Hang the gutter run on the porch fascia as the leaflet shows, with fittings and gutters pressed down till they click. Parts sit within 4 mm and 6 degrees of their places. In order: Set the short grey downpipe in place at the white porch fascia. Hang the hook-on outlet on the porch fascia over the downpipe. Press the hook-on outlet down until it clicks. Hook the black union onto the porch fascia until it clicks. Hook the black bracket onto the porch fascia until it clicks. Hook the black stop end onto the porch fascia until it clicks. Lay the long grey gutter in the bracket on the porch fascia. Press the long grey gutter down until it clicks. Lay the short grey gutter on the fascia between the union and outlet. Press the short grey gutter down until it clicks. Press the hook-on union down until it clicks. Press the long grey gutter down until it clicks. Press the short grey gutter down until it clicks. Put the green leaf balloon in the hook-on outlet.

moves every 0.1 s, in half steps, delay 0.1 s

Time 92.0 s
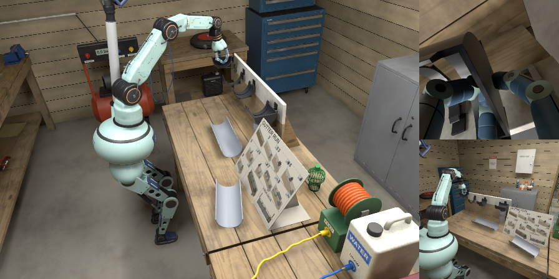C536 R508694727518598506568483571000t500494645i507506646m493501645e436620662

R515530556498478496500
R517542567496472495500
R515540559498474496500
R508532535499484497500
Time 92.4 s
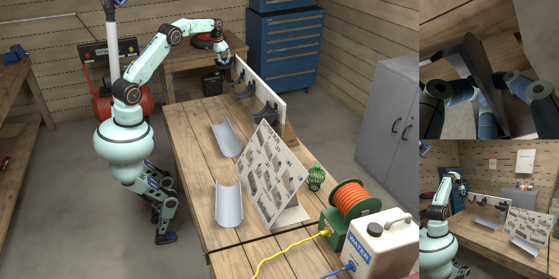C536 R511702740519598507554483583000t500494645i507506646m493501645e440633671

R503524509
R500528500
R500536500
R500538500
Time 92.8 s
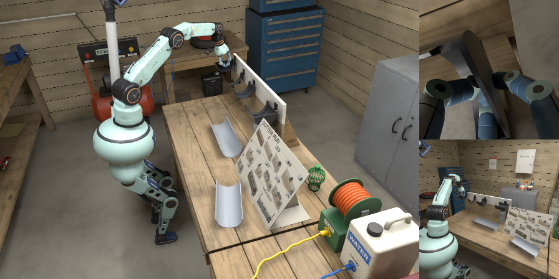C536 R511708741520598508551483584000t500494645i507506646m494501645e441635673

R500538500
R500528500
R500518500
R500516500
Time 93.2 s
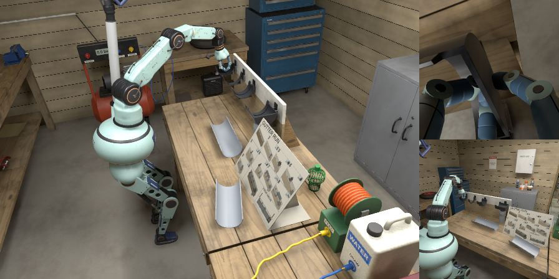C536 R511714741520598508551482584000t500494645i506507646m493501645e441636673

R500522500
R500526500i461474456
R502532501i461474455
R501536503m539480458
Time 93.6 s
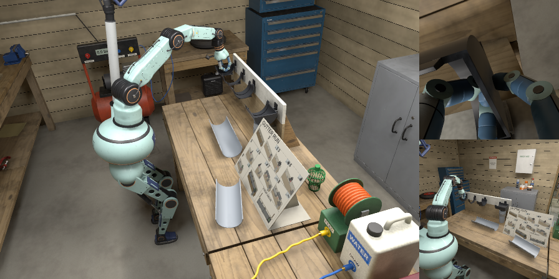C536 R511714741521597509551482584000t500495645i506507646m493501645e441636673

R501540503i461474456
hold
hold
R502516501t500524482i468478470m532484471
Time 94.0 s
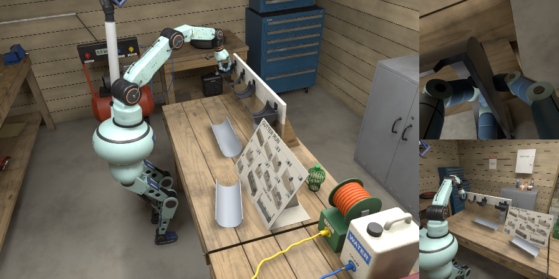C536 R511714741521597509551481584000t500495644i505508645m493501645e441636673

R501498503t500509495i487491492m513493492
R501494503t500499500i501500500m499500500
R500494500t500498500i502502500m498502500
R498490499t500497499i503503499m496503500
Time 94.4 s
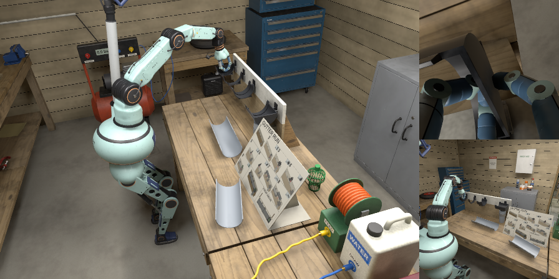C536 R511713741520598508551483584003t500492646i508509647m491501646e441636673

R497484501t500485500i514507499m487510500
R491466499t500484501i516506500m486511501
R487448494i512503501m487512501
R483436479500502500500t500494501m494506501
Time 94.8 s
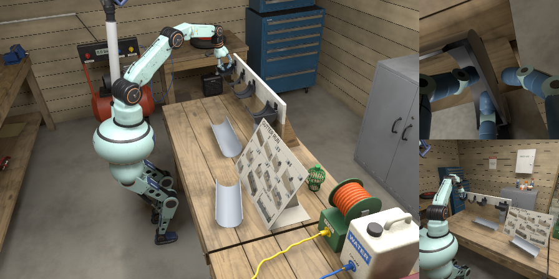C536 R510706740520598508551483584033t500476646i522514646m478512646e440632672

R478440461502506501500m499501500
R473462433504510501500i500499500m501499500
R467482410506512502500
R464492397508514503500
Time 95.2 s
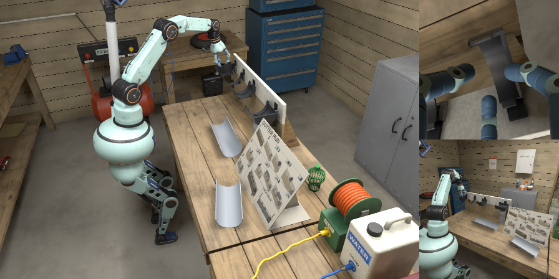C536 R504698727520597510557480580036t500474647i523513646m477513646e433616660

R467494397508514503500
R467496397507514505500
R467498397505514503500
R471504398505514503500
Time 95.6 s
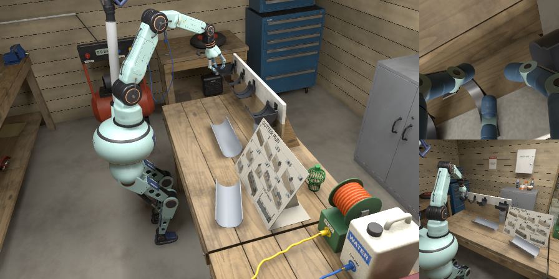C536 R497697705520597514565476572036t500474647i523513646m477513646e424602644

R474510397507514505500
R478518398507516505500
R484526397508516503500
R487534399508514503500
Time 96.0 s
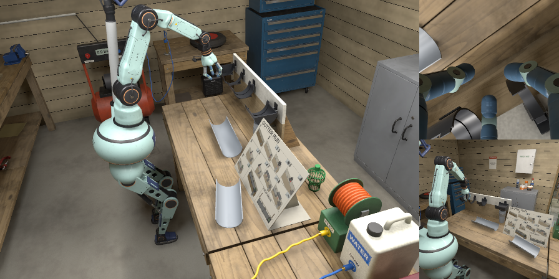C536 R492700682520596518574474562036t500474647i523513646m477513646e416595632

R491540399507514505500
R496544403505514503500
R500546405505516503500
R500548405507516505500
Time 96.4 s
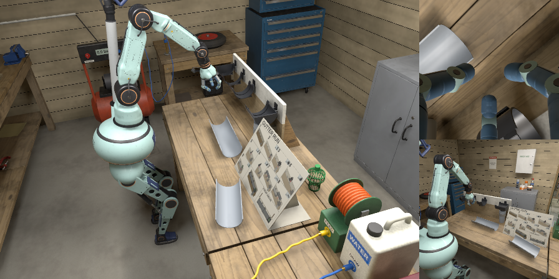C536 R491710661519596521581472552036t500474647i523513646m477513646e415594626

R498550404508514503500
R499550402508514503500
R498550404505514503500
R499550402505514503500
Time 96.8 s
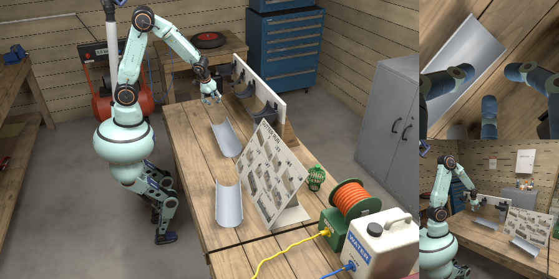C536 R490720640519595525586472541036t500474647i523513646m477513646e420596621

R498550404507514505500
R498550404507514505500
R499550402507514505500
R500548405507514505500
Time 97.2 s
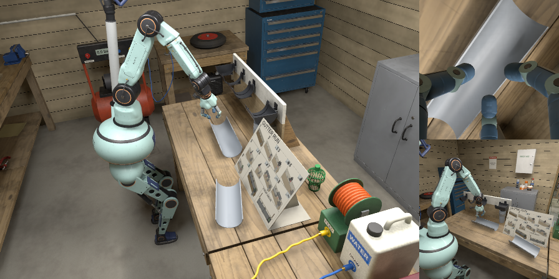C536 R490731619519594528591473530036t500474647i523513646m477513646e430600613

R499548407505514503500
R497540423503512502500
R500528444503508502500
R500516468
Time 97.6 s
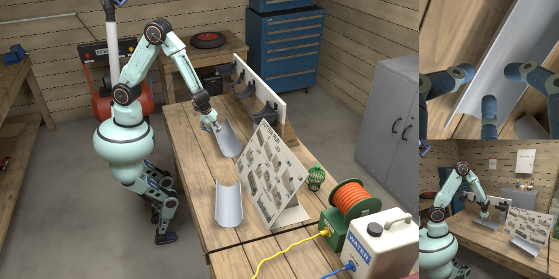C536 R490739602519593531594474521036t500474647i523513646m477513646e438606604

R500506490499502502500
hold
hold
R509520511
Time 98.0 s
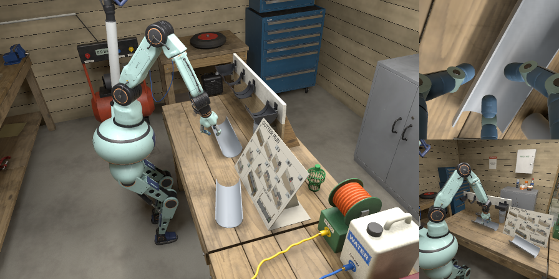C536 R490740601519593530594474521036t500474647i523513646m477513646e438607603

R517542521
R517554524501500498500
R514556522
R508552517
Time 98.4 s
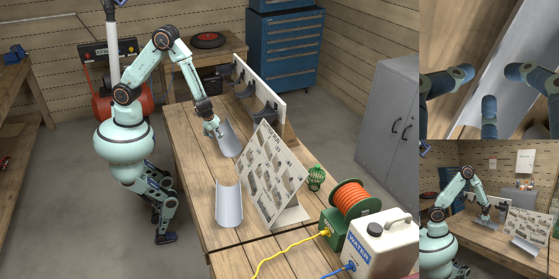C536 R493751606519593531594474521036t500474647i523513646m477513646e447614603

R505540513500500500500
R503520507
hold
hold
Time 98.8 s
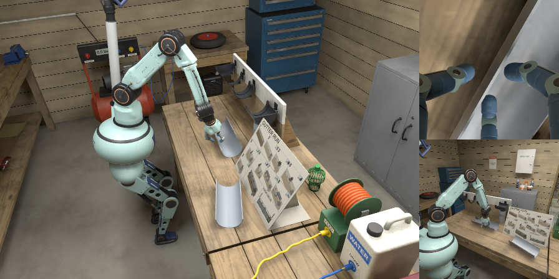C536 R494756608519593531594474521036t500474647i523513646m477513646e450618603

R500500500
Rt500505500i496498500m504498500
hold
Rt500505500i496498500m504498500
Rt500505500i496498500m504498500
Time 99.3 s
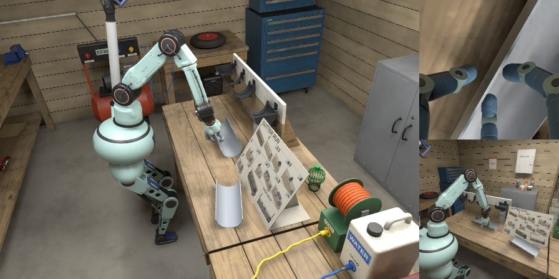C536 R494756608519593531594474521029t500478647i520512647m480512646e450618603

Rt500505500i496498500m504498500
Rt500505500i496497500m504498500
Rt500505500i496497500m504497500
Rt500505500i496497500m504497500
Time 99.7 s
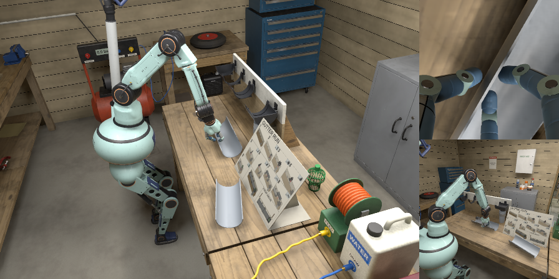C536 R494756608519593531594474521019t500484647i516509647m484509646e450618603

Rt500505500i496498500m504497500
Rt500505500i495498500m504498500
Rt500500499i495498500m504498500
Rt500499500i495497500m504498500
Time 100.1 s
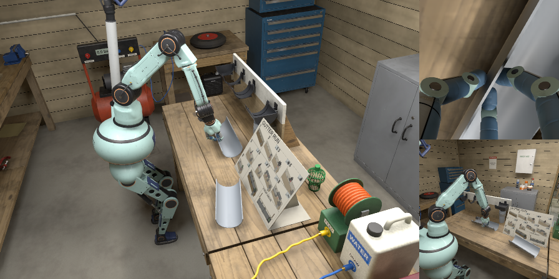C536 R493756608519593531594474521008t500489647i511507647m489507647e450618603

Ri495496500m505497500
Ri495496499m505497500
Ri495497499m505497499
Rt500509496i490494493m509494494
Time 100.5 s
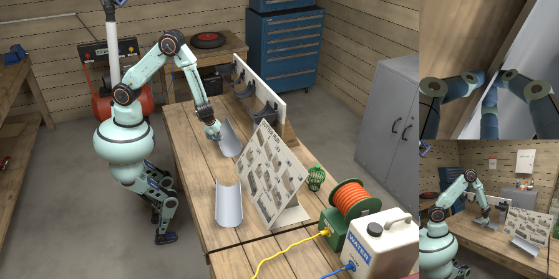C536 R494756608519593531594474521004t500487647i507504648m493504648e450618603

Rt500523486i474485477m525485478
Rt500533475i463478459m537479460
R500494500t500535472i461477454m538478455
R500470500t500534473i462478455
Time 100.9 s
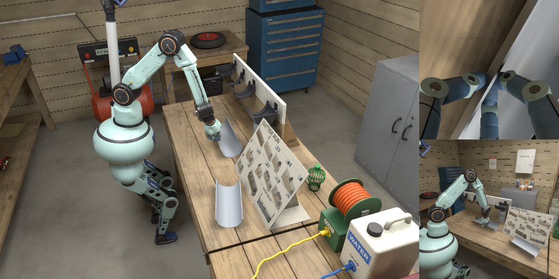C536 R494756608519593531594474521000t500490645i505503646m495504646e450617603

R499442502t500533474m537478456
R494416513t500532475
R489400526
R487394540501498498500
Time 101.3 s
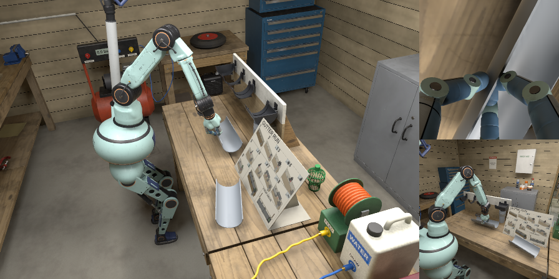C536 R493742609519593530594474520000t500492645i504504646m495504645e438606608

R487396544
R485396546503498499500
R485398546
R486396549504498498500
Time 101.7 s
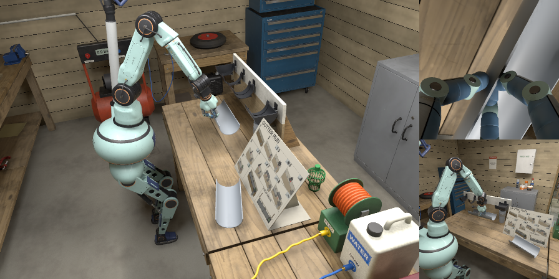C536 R490720619520593531594473521000t500492645i504504646m495504645e419595615

R486398549
R486398549
R486398549503500499500
R489406558504498498500
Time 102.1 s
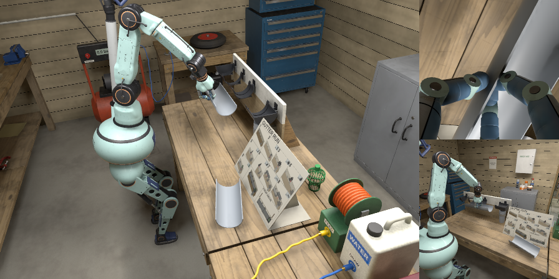C536 R487697629520593532593472522000t500492645i504504646m495504645e401589619

R493414570
R498430584504498498500
R505446595505498496500
R509466603505498496500
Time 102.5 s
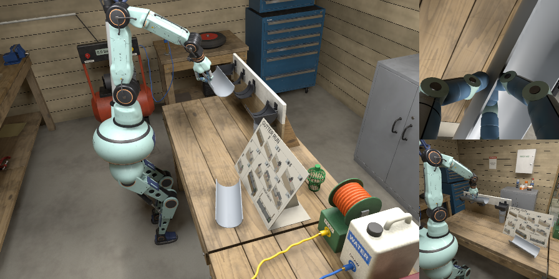C536 R486680646522592534593470522000t500492645i504504646m495504645e392588619

R512482610505498496500
R515494612505496496500
R518498615505496496500
R523506611505498496500
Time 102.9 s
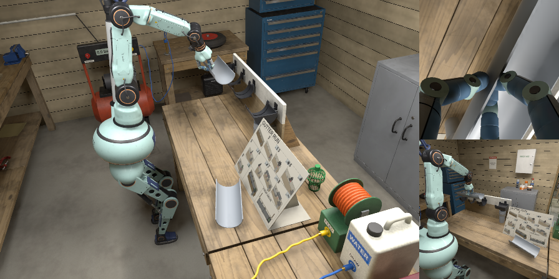C536 R488677669523591536592467524000t500492645i504504646m495504645e399589621

R531512604505498496500
R549526592
R564538573502498497500
R565544547
